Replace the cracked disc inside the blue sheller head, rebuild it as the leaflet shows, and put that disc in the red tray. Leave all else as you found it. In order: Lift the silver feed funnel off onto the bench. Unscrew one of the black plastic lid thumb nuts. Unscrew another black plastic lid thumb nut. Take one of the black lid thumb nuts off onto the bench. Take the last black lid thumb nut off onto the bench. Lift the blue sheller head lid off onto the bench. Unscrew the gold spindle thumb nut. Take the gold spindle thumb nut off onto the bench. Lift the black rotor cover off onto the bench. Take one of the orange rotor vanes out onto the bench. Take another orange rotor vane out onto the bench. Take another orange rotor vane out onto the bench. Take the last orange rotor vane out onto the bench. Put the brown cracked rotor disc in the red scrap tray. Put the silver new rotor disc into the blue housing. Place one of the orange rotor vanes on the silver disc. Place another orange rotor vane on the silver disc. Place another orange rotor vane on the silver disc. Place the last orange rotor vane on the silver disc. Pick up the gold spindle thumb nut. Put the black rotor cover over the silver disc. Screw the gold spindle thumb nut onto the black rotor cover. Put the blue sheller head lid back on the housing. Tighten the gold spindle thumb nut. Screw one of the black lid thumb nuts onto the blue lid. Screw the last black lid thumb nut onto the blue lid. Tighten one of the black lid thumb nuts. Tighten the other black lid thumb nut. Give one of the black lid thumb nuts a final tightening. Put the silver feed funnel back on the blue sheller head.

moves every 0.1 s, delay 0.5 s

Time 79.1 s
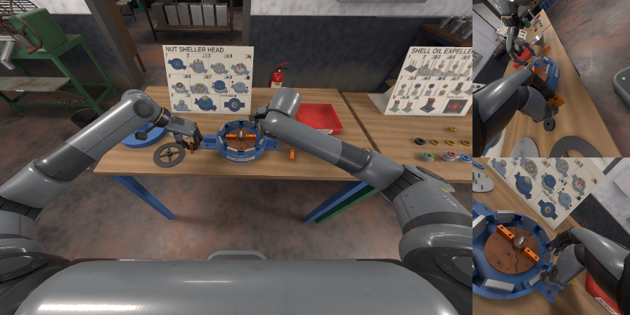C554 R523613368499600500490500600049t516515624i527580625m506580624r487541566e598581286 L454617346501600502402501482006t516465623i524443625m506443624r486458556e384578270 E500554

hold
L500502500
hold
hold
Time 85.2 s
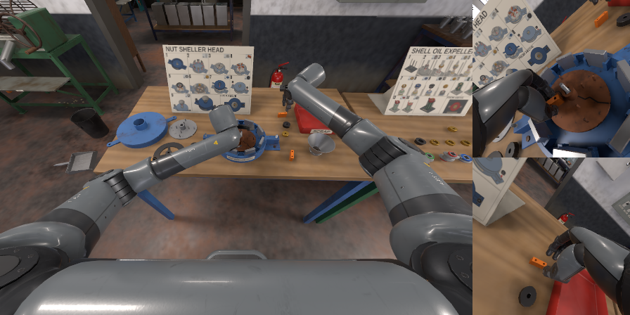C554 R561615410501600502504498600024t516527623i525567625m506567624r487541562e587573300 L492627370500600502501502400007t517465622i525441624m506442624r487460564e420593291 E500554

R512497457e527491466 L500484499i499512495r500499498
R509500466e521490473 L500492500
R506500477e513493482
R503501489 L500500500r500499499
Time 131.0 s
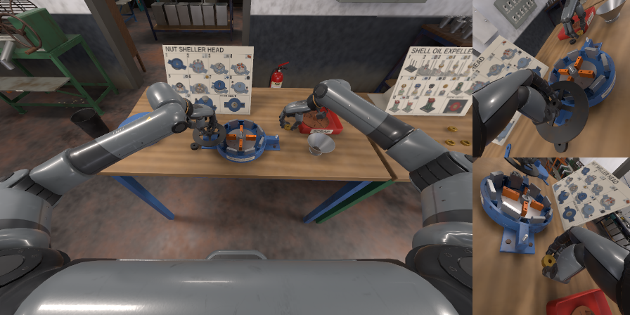C554 R557621381500600501416499554021t516526623i525565625m506562625r486543557e606569285 L473609363503600505437506423014t516471623i525437626m506444624r486457556e391577282 E500554

L512502502
hold
hold
hold
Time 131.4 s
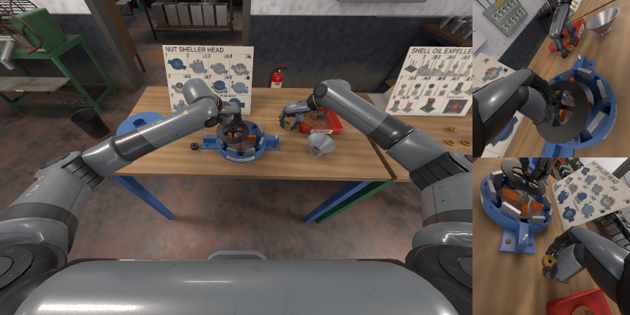C554 R557621381500600501416499555021t516526623i525565625m506562625r486543557e606569285 L497611368503600504430505429014t516471623i525437626m506444624r486457556e407579295 E500554

hold
hold
L497500501499503498500
L495501503498505497500
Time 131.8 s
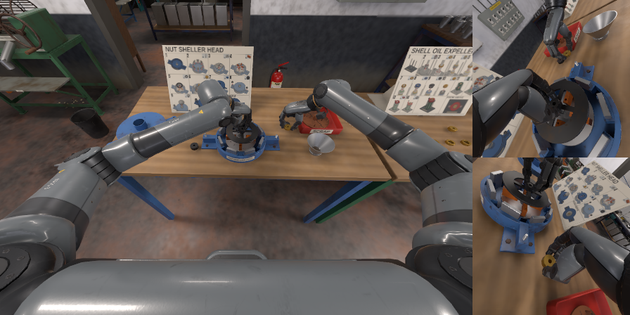C554 R557621381500600501416499554021t516526623i525565625m506562625r486543557e606569285 L504613370503600505428505431014t516471623i525437626m506444624r486457556e413579298 E500554

L496503503498504498500
L498507501
hold
hold
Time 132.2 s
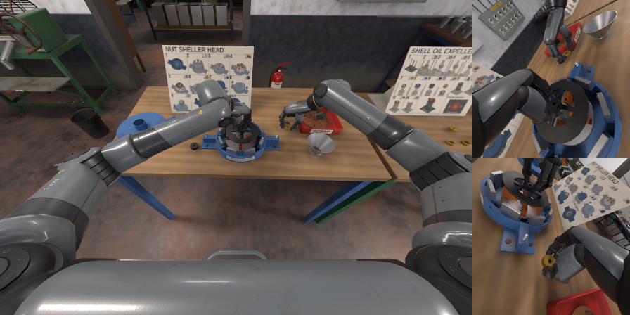C554 R557621381500600501416499554021t516526623i525565625m506562625r486543557e606569285 L504613370504600505428506431014t516471623i525437626m506444624r486457556e413580298 E500554

hold
L500498499
hold
hold
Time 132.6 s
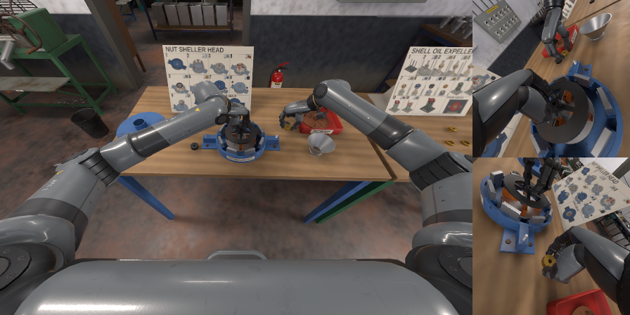C554 R557621381500600501416499554021t516526623i525565625m506562625r486543557e606569285 L503616371506600502425506435014t516471623i525437626m506444624r486457556e412580297 E500554

L500504500i498521491m500507497
L500510500
L500511499
L500508499
L500504499
hold
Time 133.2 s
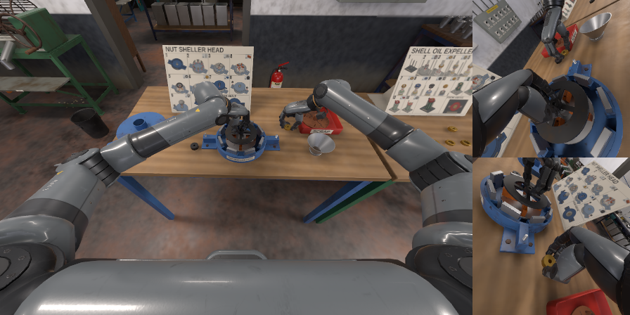C554 R557621381500600501416499554021t516526623i525565625m506562625r486543557e606569285 L503616371506600502425506435014t516471623i525437626m506444624r486457556e412580297 E500554

hold
hold
R496497499 Lt503485496i499511497m500503499
R491494498500498500500 Lt500499500i500501500m500501500
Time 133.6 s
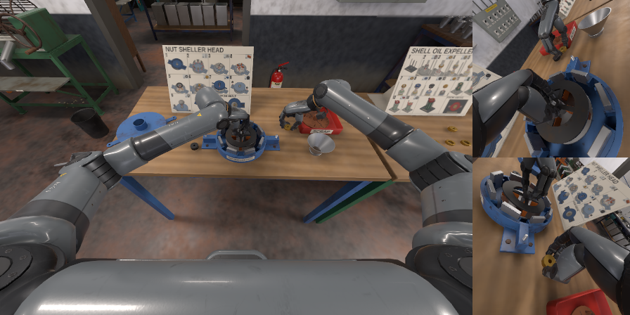C554 R557621381500600501416499554021t516526623i525565625m506562625r486543557e606569285 L503620371506600503425506435014t516471623i525438625m506444624r486457556e413582296 E500554

R484490496500496500500 Lt500501500i500499500m500499500
R477486495500495500500e497494507 L499499500t500501500i500499500m500498500
R471485494500494500500e496493508 L499492499t500502500i500498500m500497500
R467485493500493500500 L499484499t500502500i500498500m500497500
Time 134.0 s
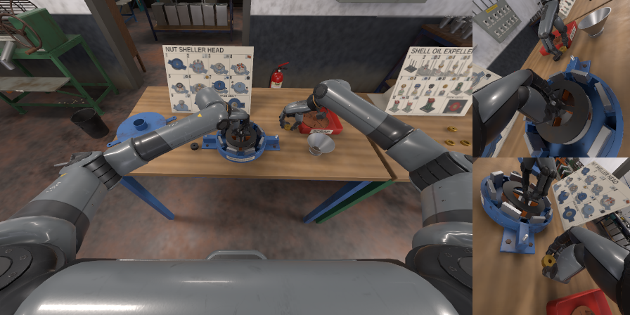C554 R557621382500600501416499555021t516526623i525565625m506562625r486543557e606569286 L503620371506600503425506435014t516471623i525438625m506444624r486457556e413582297 E500554

R464487491500493500500 L497480500500498500500t500507500i501493499m500487500r500501504
R463488491500492500500 L491481501500495500500t500511500i501489499m500483500r500503506
R463491492500492500500 L477487503500490500500t500508500r500502507
R461493491500492500500 L462493506499486500500r500501506
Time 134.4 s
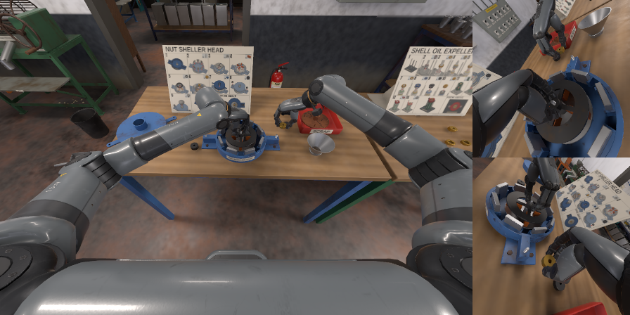C554 R549616380500600501413499549021t516526623i525565625m506562625r486543557e605568287 L502620371506600502425506435018t516473624i525435626m506442624r486457556e413582297 E500554

R458495490500492500500 L455497507499483500500r500500504
R457497490500492500500 L454499507499482500500r500500503e477497484
R458500491500492500500 L454501507499482500500
R462503491500492500500 L455501507500483501500
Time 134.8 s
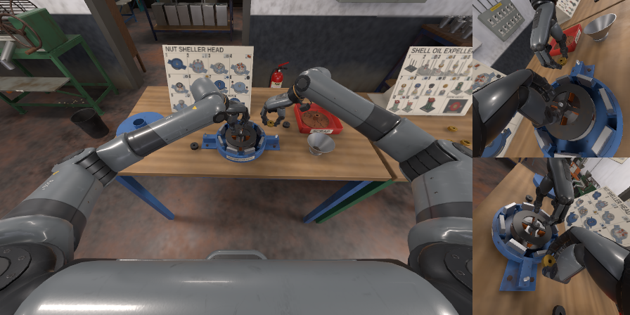C554 R534611376500600501408500539021t516526623i525565625m506562625r486543557e601566291 L500611371506600503428507431038t516481624i526426625m506428624r487459561e411579297 E500554

R471504493500494501500 L454502507499482501500
R481504496500496501500 L454501507499482500500
R491502498 L454502507499482501500
L454502507500482501500
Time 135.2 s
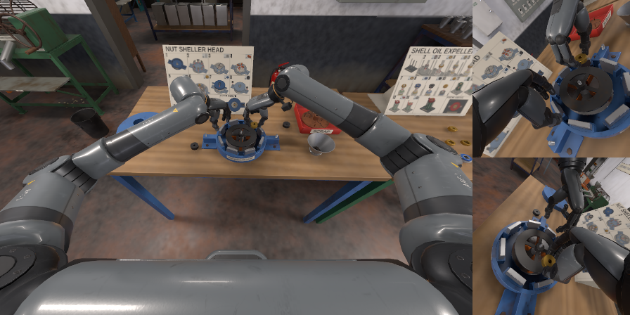C554 R516609372500600500404500528021t516526623i525565625m506562625r486543557e594568297 L480611374506600503448506415044t516483624i526423625m506424624r487460566e402579291 E500554

L455503507500483501500
L455503507499483501500
L454502507499482500500
L454503507499482500500e492494493
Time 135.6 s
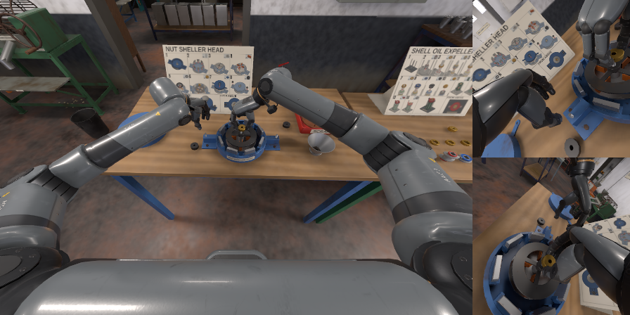C554 R504611370500600500402500520021t516526623i525565625m506562625r486543557e587569300 L460611377505600503473504404044t516484624i526423625m506424624r487460567e394578284 E500554

L454503507499482501500
L454502507500482501500
L454503507500482501500
L454503507499482501500
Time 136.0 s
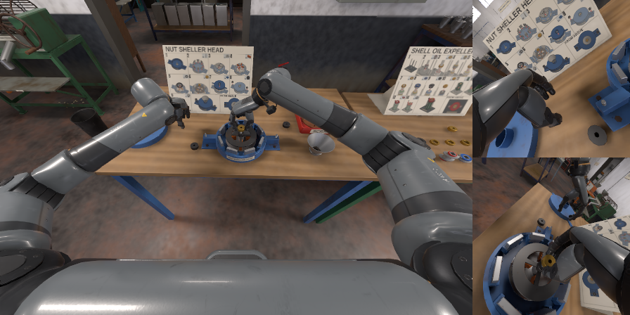C554 R504611370499600500402499520021t516526623i525565625m506562625r486543557e587570301 L440612380503600503500503400044t516484624i526423625m506424624r487460567e390578279 E500554

L454502508499483500500
L454502508500482500500
L454502507500482501500
L457502506499483501500e502495506
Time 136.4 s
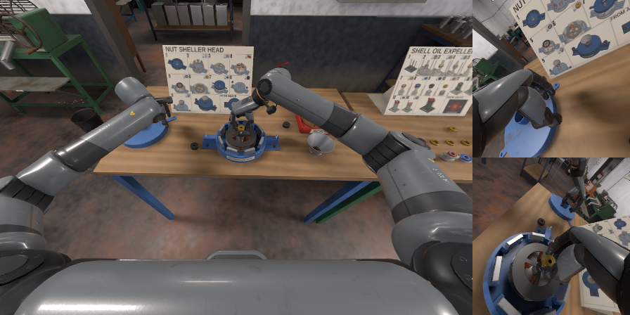C554 R504611370499600500402499520021t516526623i525565625m506562625r486543557e587570301 L419614383502600503527503404044t516484624i526423625m506424624r487460567e387576276 E500554

L465502505499486501500
L475501504500491501500
L488500502500495501500
L497499501
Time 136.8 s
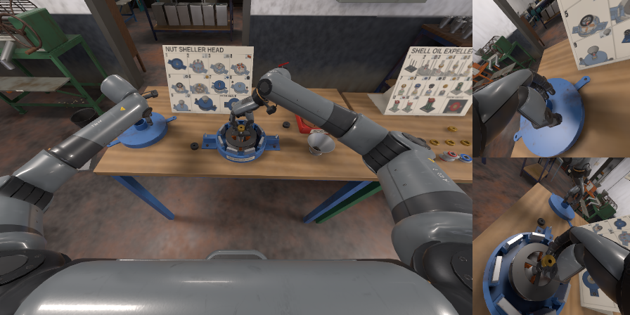C554 R504611370499600500402499520021t516526623i525565625m506562625r486543557e587570301 L399615387501600502552501414044t516483624i526423625m506424624r487460567e387575276 E500554

hold
hold
hold
R500503500 Lt501505500i501495500m500494501
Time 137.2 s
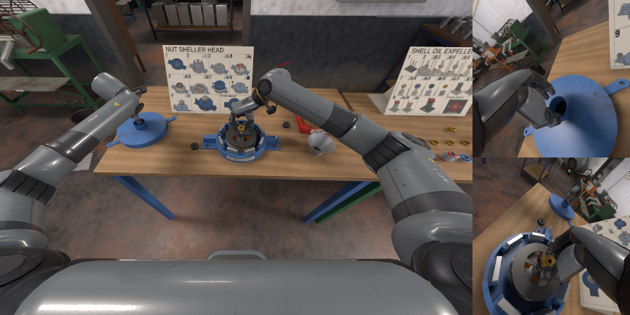C554 R504611370499600500402499520021t516526623i525565625m506562625r486543557e587570300 L385616388500600501566501425044t516483624i526423625m506424624r487460567e388574279 E500554

R500506500 Lt501511500i501489500m500488501
R500507500 Lt500511500i501489500m500488500
R500507500500502499500 L500501500
R500504500500513499500 L500509499
R500501500500526500500e513500493 L501517499499500501500
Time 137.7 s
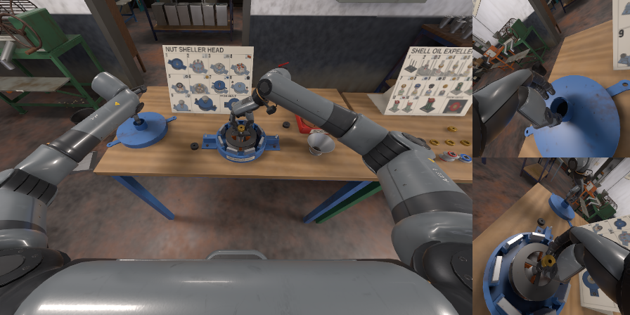C554 R504611370499600500402499520021t516526623i525565625m506562625r486543557e587570301 L385616389500600501567501426044t516483624i526423625m506424624r487460567e388574279 E500554

R500500500500532500500 L501520499
R500500500500532500500 L500518500
R500500500500532500500 L500512500
R500500500500530500500 L500504500
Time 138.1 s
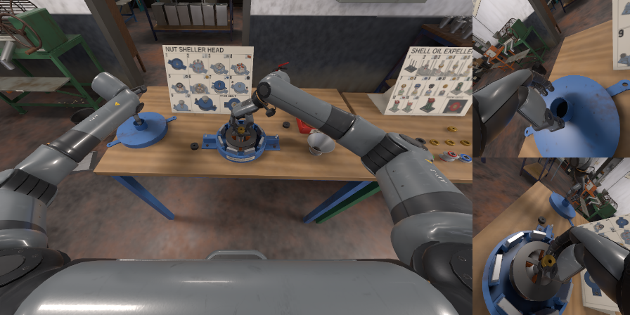C554 R504614370500600500402500521021t516526623i525565625m506562625r486543557e587571300 L385616389500600501567501426066t517494624i527412625m506411625r487460567e388574279 E500554

R500500500500519500500
Rt505529489
R499500500500501500500
hold
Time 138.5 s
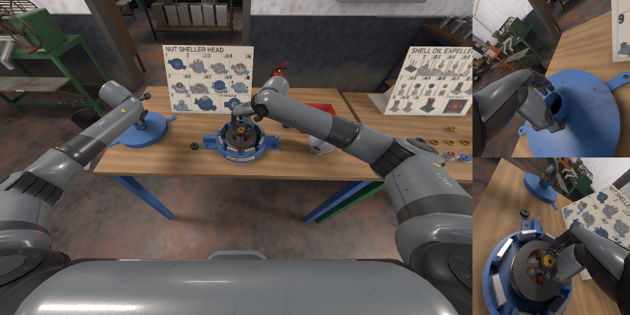C554 R504614370500600500420500560021t516526624i525565625m506562625r486543557e591572297 L385624388499600500567501426068t516495624i527411625m506411624r487460567e389577279 E500554

hold
hold
hold
L499500500
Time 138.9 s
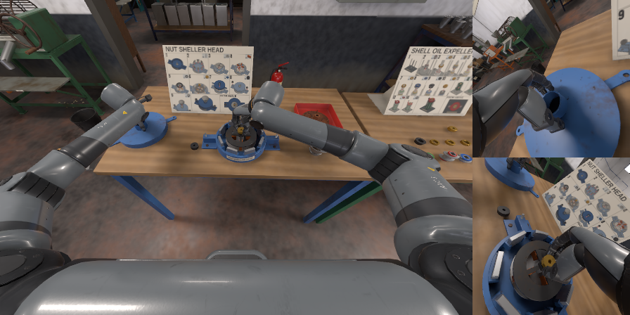C554 R504614370500600500440500580021t516526623i525565625m506562625r486543557e591574296 L385625389499600500567501426068t516495624i527411625m506411624r487460567e390577279 E500554

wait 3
R500501500t502515496i499491497m500494498 Lt500495500i500505500m500506500
Rt499500500i500499500m500499500 Lt500489500i499511500m500511500
R500502500t500499500i500501500m500501500 Lt500489500i499512500m500512500
R498502501t500499500i500502500m500502500 Lt500489500i499512500m500512500
R486501504t501499500i500503500m500503500 Lt500503500i499512500m500512500
R474500508t501499500i500503500m500503500 Lt501497500i500503500m500501500
R473500514t502498500i501508500m500510500r500499504 Lt502484498i500506498m500504498r500500498
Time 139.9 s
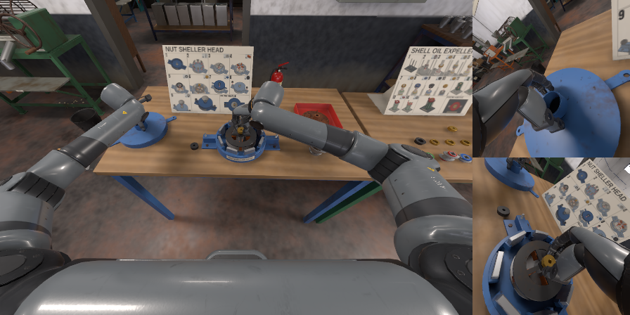C554 R504615370500600500440500580021t516526623i525565625m506562625r486543557e591575296 L385625389499600500567501426066t516494624i527412625m506412624r487460567e390577279 E500554

R481500521t502501499i501511500m500513500r500499505 Lt503469495i500508498m500506497r500500497
R497501525r500499505 L499496501t502468493i499512497m500510496
R510501523t498502499r500499505 L500490501t502468493i499516497m500514496r500500497
R520501513t496501500r500499504 L501480501i499517497r500500497
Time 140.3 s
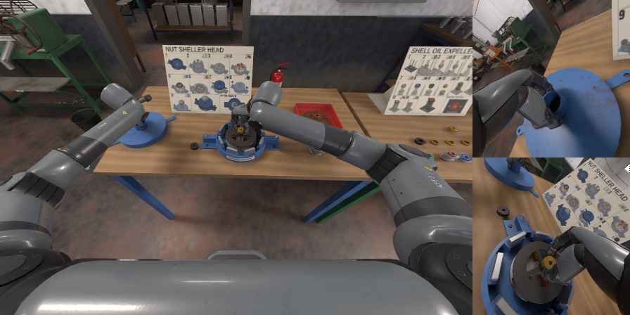C554 R502615371500600500440500580031t515518624i525567625m506564625r486543557e589575297 L385624389499600501567501426048t516488624i526424625m506424625r487460567e389577279 E500554

R526500502t495499500r500499504 L503472500
R525500489t495496500 L503472500m500515496r500500497
R517501480t496491500 L503479499
R502501476t499490501i500499500 L501487499
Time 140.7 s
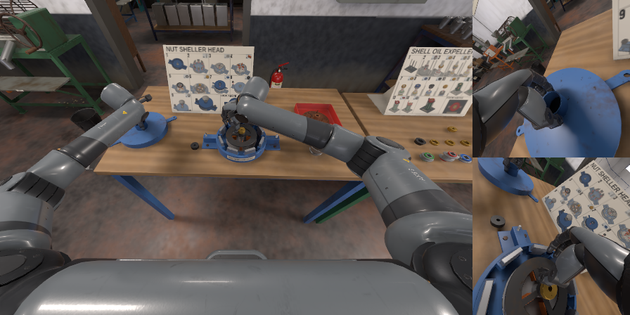C554 R495615378500600499440501580048t521513623i526577625m506577625r487542561e580574302 L385624388499600500567501426046t517486624i526423625m506424624r487460564e390577279 E500554

R489500479t501491501 Lt504469493r500499498
R479500488t503494501 L497498498
R476500499t505499500e484499509
R480500511t506504500 L498498499r500499498
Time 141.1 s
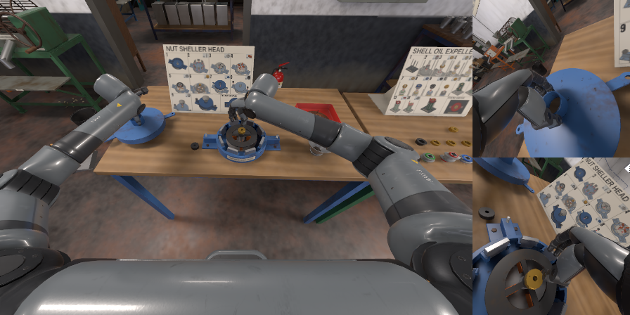C554 R503615380500600500441500580041t515521623i526579625m506578625r487541566e585574300 L385616388499600500567501426046t516486624i526424625m506424624r487460561e389575279 E500554

R488500520t505510501
R502500522t501513500
R516500519t497513500 L502499501
R525500509t495508499
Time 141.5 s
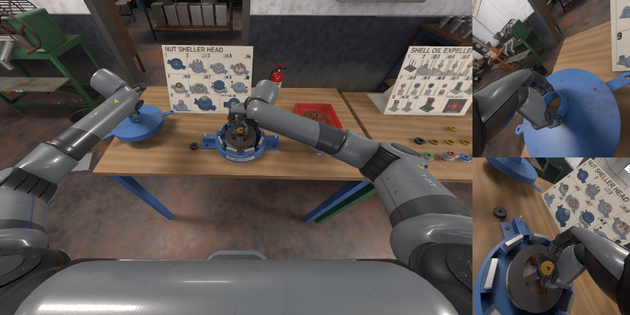C554 R500615373500600500440500580056t512506623i526578625m506578625r487541567e586576298 L385614388499600500567501426046t516486624i526424625m506424625r487459558e388574280 E500554

R528500497t493502500 L504496500
R521500485t494496500
R510501477t496491501 L502496499
R495501477t499489501
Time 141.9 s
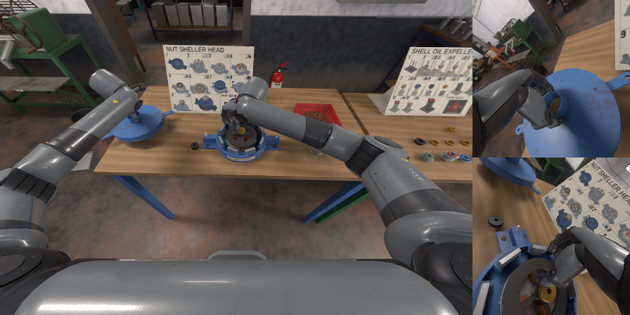C554 R495615379500600499440500580052t522510624i526578625m506578625r487541567e580574302 L385614388499600501567501426046t516486624i526424625m506424625r486458556e389574279 E500554

R483500482t502490501 L499497498
R476500492t505494501
R474500504t507500501 L497498498
R482499515t507507501
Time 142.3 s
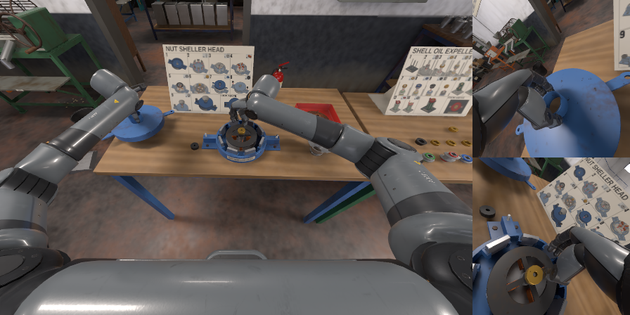C554 R503615379500600500441500580038t515524622i526578625m506578625r487541567e586574299 L385614388499600500567501426046t516486624i526424625m506424625r486458556e388574279 E500554

R494499522t505513501
R510500522t500515500e497492505
R522500515t497511499 L503498501e499497501
R527500502t495506499 Le499496501
